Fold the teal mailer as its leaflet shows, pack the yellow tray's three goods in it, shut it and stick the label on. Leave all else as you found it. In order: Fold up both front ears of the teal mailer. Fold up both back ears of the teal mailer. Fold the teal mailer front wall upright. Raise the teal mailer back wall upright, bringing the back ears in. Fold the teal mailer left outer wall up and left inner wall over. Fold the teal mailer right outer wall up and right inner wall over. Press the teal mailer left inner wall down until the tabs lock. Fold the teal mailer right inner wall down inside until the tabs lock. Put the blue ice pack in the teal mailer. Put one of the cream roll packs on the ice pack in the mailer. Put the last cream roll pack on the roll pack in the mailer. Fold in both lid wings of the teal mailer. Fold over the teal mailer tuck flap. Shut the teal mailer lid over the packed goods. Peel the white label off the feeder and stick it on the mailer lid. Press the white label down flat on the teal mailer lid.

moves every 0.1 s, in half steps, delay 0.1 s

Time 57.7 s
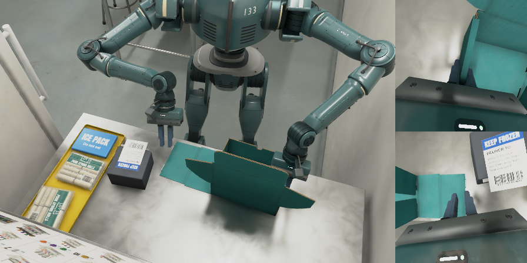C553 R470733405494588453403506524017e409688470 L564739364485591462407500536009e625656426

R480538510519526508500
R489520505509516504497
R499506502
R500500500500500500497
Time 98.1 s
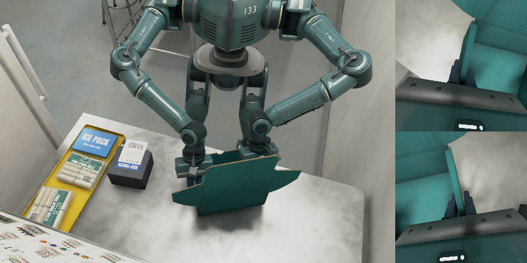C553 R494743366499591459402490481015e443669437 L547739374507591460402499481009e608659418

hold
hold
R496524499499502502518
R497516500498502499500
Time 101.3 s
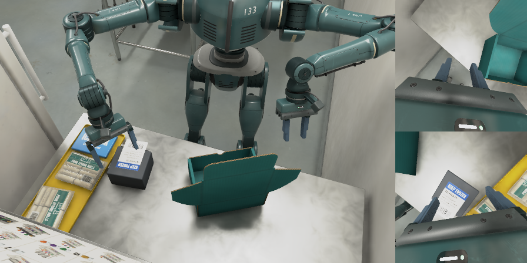C553 R432718390520594472422498438110e401662477 L574706394507591459402499481044e640645441

R423510573505466503500e474498567
R425512574504466505500
R427514575504466505500
R428518574505466503500
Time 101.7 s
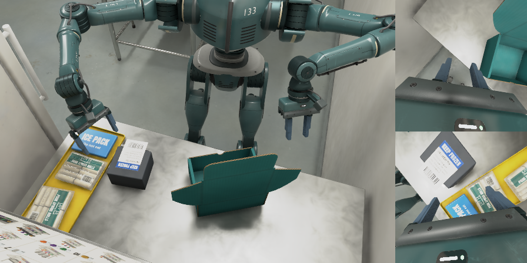C553 R415721406523595480440498420110e396663491 L574706394508591460402500481044e640645442

R429530572505466503500
R436542565505466503500
R460566545504466505500
R488584521504470505500
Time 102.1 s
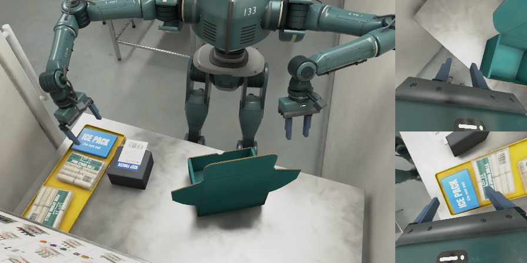C553 R403730420525596490462500407110e394665499 L574705394508591460402500481044e640645441

R500560507503480502500
hold
hold
R501498498
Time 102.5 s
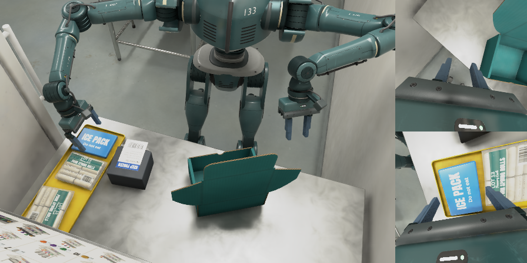C553 R403738421525597493471501404110e395667497 L574706394508591460402500481044e640645441

R501504498500500500497
R500520500
R502536501
R502536501
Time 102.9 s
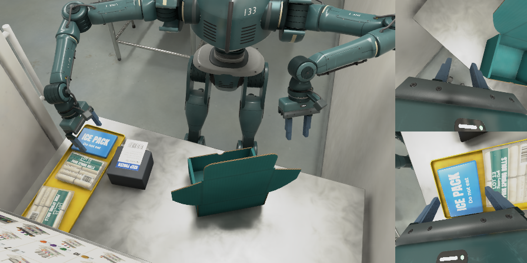C553 R403742421525597493471501404107e395668496 L574706394508591460402500481044e640645441

R500528500
R500526500
R500524500
R500516500
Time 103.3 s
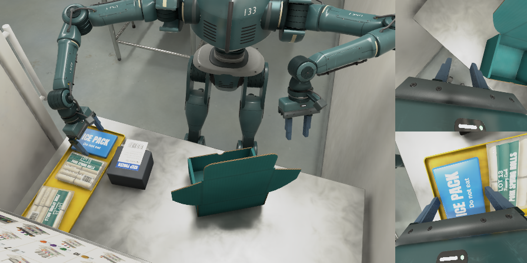C553 R403748421525597493471501404107e395670495 L574706394508591460402500481044e640645441

hold
hold
hold
R500500500500500500497
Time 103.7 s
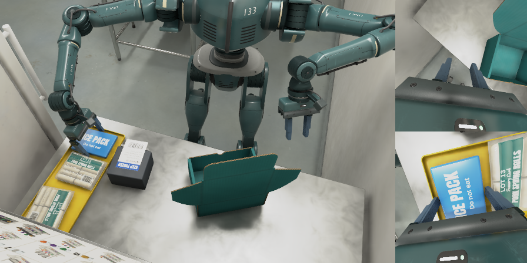C553 R403749421525597493471501404107e395670495 L574706394508591460402500481044e640645441

hold
R500500500500500500497
R500500500500500500497
R500498500500500500497
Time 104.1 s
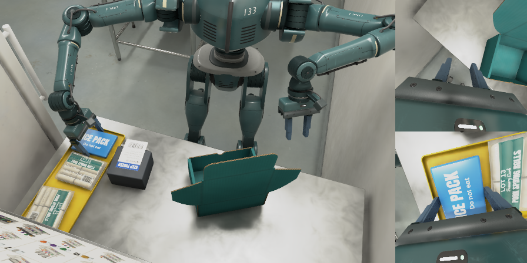C553 R403749421525597493471501404101e395670495 L574706394508591460402500481044e640645441

R500498500500500500497
hold
R500500500500500500497
hold
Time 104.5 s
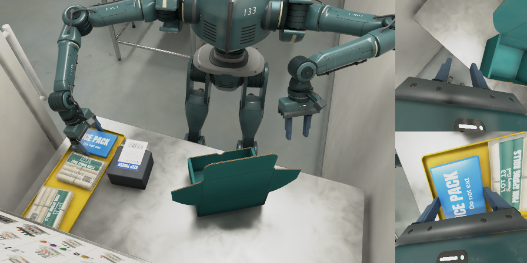C553 R403749421525597493471501404100e395670495 L574706394508591460402500481044e640645441

hold
hold
hold
hold
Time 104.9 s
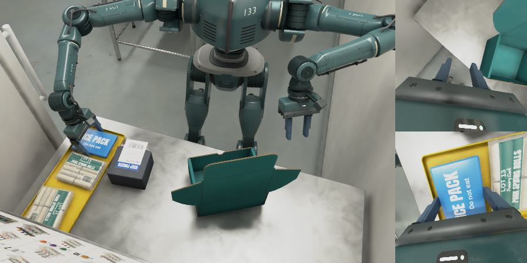C553 R403749421525597493471501404100e395670495 L574706394508591460402500481044e640645441

hold
R500480500
R498458499
R498440499e496478512
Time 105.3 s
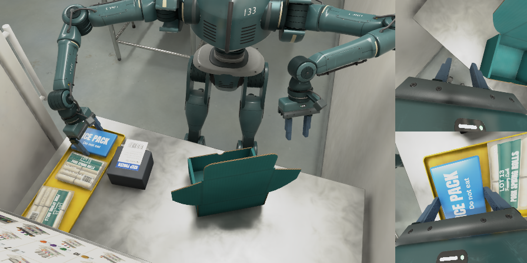C553 R403744421525597493471501404100e395669496 L574706394508591460402500481044e640645441

R500438500
R502458501
hold
hold
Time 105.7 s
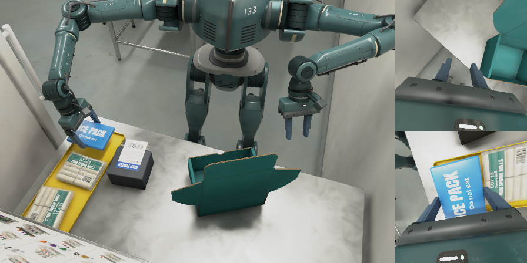C553 R403736421525597493471501404100e395666498 L574706394508591460402500481044e640645441

hold
R504456498500514500500
R513416492500528500500
R535422471500532500500
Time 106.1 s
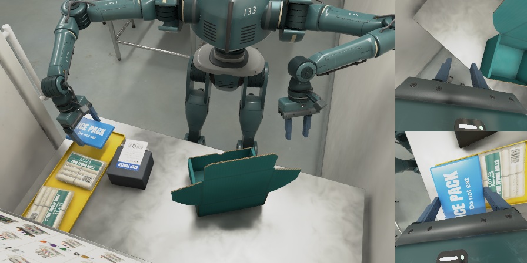C553 R404727420524597491461501408100e394664499 L574706394508591460402500481044e640645441

R557448447500532500500
R570470432500532500500
R574480427500534500500
R577486427498534499500
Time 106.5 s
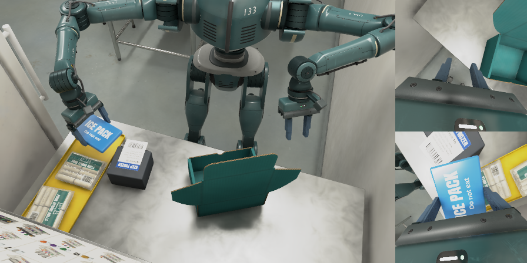C553 R418719406520597485439501420100e397662489 L574706394508591460402500481044e640645441

R574490427498532499500e524486431
R574494427500532500500
R575494428500532500500
R578496432500532500500
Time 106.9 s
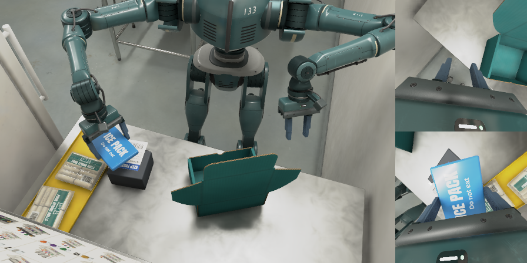C553 R434718390516597481422500437100e403660473 L574706394508591460402500481044e640644441

R581496438498534499500
R585496443498534499500
R588498449500532500500
R593498456500532500500e560488437
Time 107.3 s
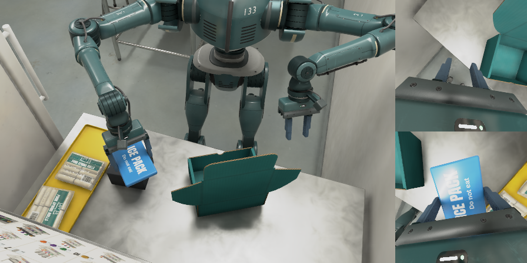C553 R453717377511597477409500459100e414659457 L574706394508591460402500481044e640644441

R594498464500532500500e562482444
R597498474498530499500
R599502485498524499500
R601502493
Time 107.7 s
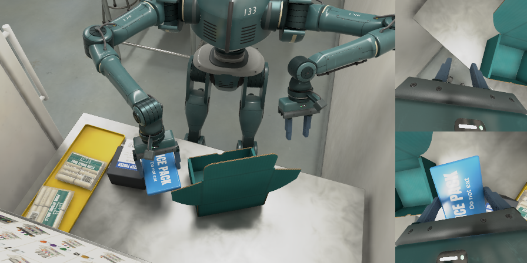C553 R475718371505597475402500480100e428656446 L574706394508591460402500481044e640645441

R602504499500504500500
R605504504
R605504508
R602504511
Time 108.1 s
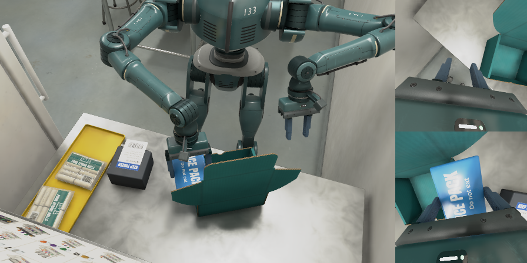C553 R497719372505597475402500482100e442656438 L574706394508591460402500481044e640645441

R604504513
R604504513
R594502513
R557500509
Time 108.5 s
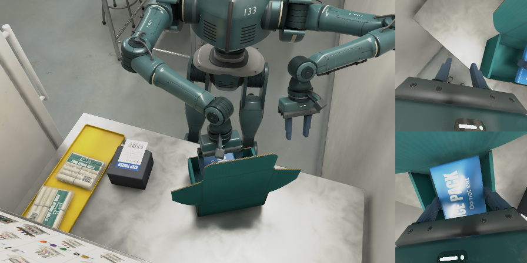C553 R519720374505597475402500481100e458657433 L574706394508591460402500481044e640645441

hold
R500500500
R498500499
R500504500
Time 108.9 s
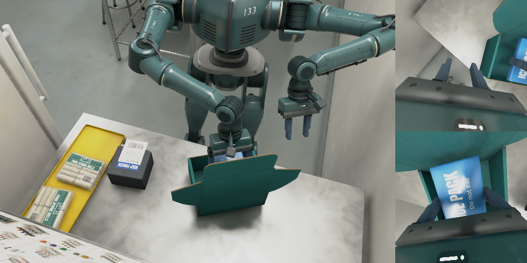C553 R522720375505597475402500481100e460657433 L574706394508591460402500481044e640645441

R500526500
R500554500
R501572498
R501578498
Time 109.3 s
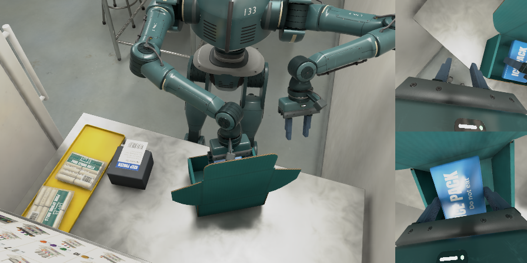C553 R522730374505597475402500481100e461662433 L574706394508591460402500481044e640645441

R500580500
R500574500
R498558499
R500538500
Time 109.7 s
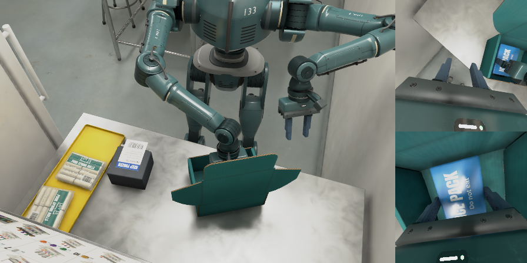C553 R522746374505597475402500481100e463671433 L574706394508591460402500481044e640645441

R500516500
R500504500500500500510
hold
hold
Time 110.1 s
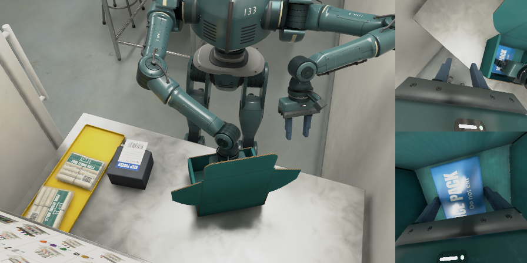C553 R522749374505597475402500481110e463673433 L574706394508591460402500481044e640645441

hold
hold
hold
R499462502
